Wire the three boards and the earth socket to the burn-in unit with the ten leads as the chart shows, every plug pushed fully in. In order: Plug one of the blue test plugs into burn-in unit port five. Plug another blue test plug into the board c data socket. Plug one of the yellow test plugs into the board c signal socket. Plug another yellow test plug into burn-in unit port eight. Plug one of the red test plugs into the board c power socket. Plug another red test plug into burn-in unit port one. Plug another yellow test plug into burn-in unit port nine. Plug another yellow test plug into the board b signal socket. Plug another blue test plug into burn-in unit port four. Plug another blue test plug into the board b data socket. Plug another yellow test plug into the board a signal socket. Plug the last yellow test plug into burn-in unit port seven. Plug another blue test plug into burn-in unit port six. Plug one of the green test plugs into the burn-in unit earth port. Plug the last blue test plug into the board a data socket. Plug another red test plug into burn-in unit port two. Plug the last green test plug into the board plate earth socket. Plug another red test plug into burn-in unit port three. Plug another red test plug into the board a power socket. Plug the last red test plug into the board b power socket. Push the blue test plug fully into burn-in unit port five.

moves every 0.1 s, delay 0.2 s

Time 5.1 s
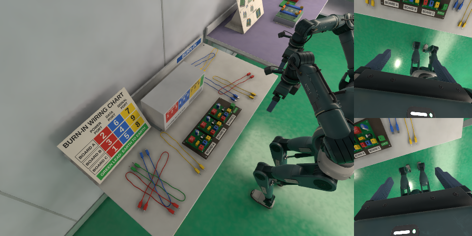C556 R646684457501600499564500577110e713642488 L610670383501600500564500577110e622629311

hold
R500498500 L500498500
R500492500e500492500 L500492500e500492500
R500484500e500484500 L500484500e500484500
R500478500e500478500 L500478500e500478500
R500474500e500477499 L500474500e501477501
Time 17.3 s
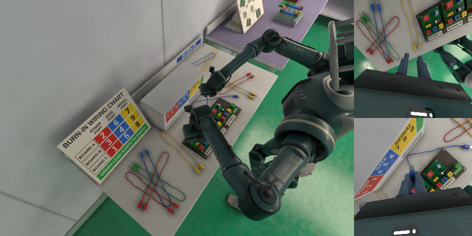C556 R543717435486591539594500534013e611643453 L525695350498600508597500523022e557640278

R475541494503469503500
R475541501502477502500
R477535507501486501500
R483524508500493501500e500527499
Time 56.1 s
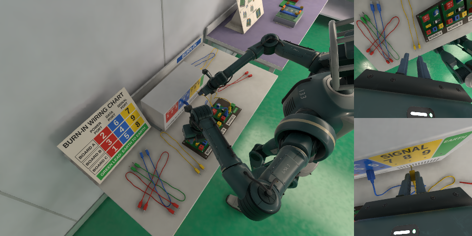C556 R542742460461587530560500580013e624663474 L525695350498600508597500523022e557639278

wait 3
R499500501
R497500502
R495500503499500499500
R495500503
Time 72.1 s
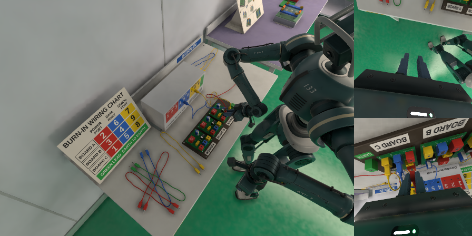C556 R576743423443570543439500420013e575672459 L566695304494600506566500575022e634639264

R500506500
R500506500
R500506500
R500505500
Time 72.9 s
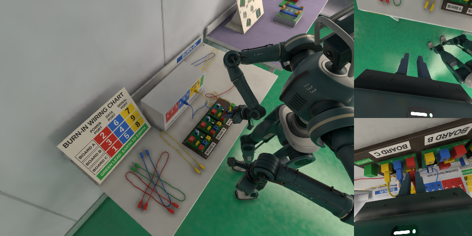C556 R576748422443570543439500420013e576675458 L566695304494600506566500575022e634639264

R501506500499500499500
R501507500
R501509500499500498500
R501510500
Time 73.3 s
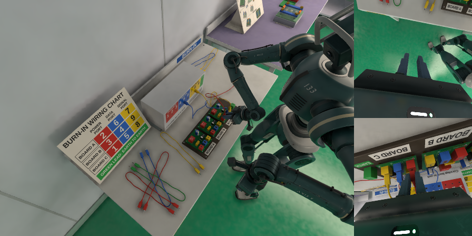C556 R576749422443570543439500420013e576677457 L566695304494600506566500575022e634639264

R501511500
R501508500
hold
hold
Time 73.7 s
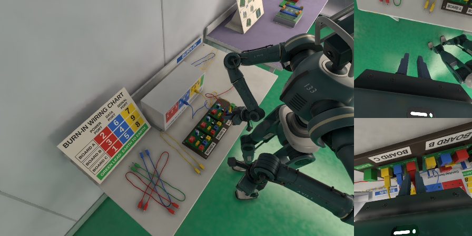C556 R576751422443569544439500421013e576678457 L566695304494600506566500575022e634639264

R501504500
R500500500498500497510
R500500499498500498509
R500500499499500499500
hold
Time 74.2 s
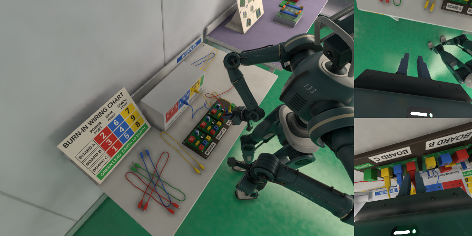C556 R576751422444570544439500421013e576677457 L566695304494600506566500575022e634639264

R501498500
R504491498
R506481496499499499500
R504465496498497497500
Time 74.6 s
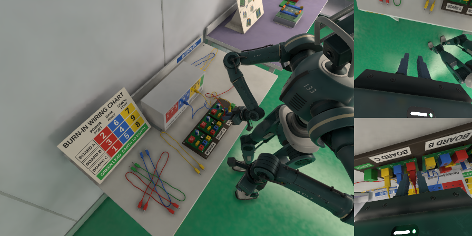C556 R576751422444571543439500421022e576677458 L566695304494600506566500575022e634639264

R499452499496494494500e494461521
R490448509494490490500
R482451520492487486500
R480458531492484483500
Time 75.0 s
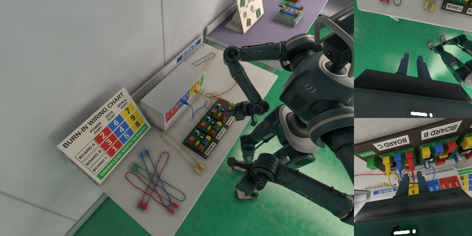C556 R577737421446575538443500418022e575668462 L566695304494600506566500575022e634639264

R483465538492481482500
R492474544493479480500
R501481548495477479500
R509487551497476479500
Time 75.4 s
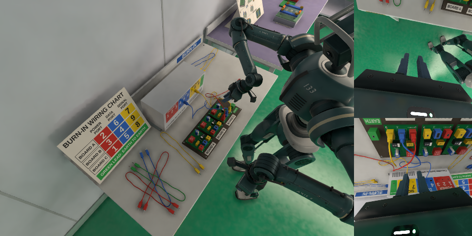C556 R570719432459590517463501407022e586649495 L566695304494600506566500575022e634639264

R515493552498476479500
R521497552500475479500
R525499553502475478500
R527500554504475478500
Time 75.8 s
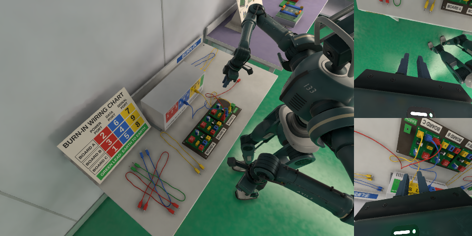C556 R573713453486599501496501400022e613647519 L566695304494600506566500575022e634639264

R529502553507476478500e523502509
R532503553509476479500
R533504553511476480500
R536508552512476481500
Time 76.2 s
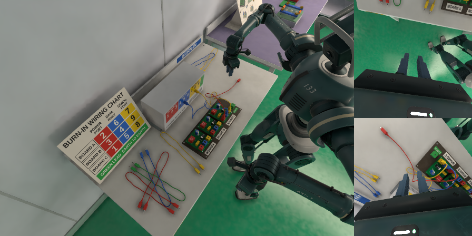C556 R585712475516599504531499405022e627650526 L566695304494600506566500575022e634639264

R539513550513477483500
R542519545513478486500
R544524541512479488500
R545531535510481491500
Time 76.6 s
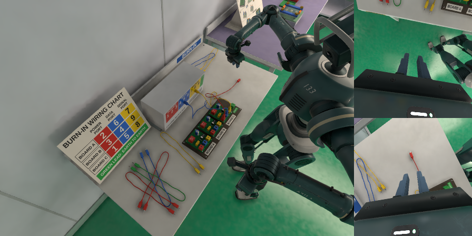C556 R600716496536590527561499421022e637654529 L566695304494600506566500575022e634639264

R545536529508484494500
R542541522506486497500e529501501
R538544517504489498500e516496500
R530543512502492499500e501496501
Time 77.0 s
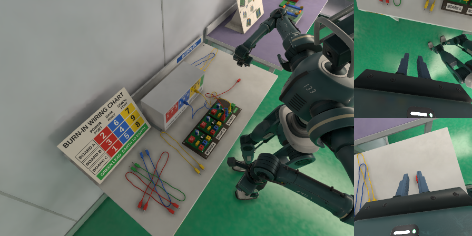C556 R619728511537580548580499440022e652659530 L566695304494600506566500575022e634639264

R520539508501494500500
R510528503
R504518501
R501508500
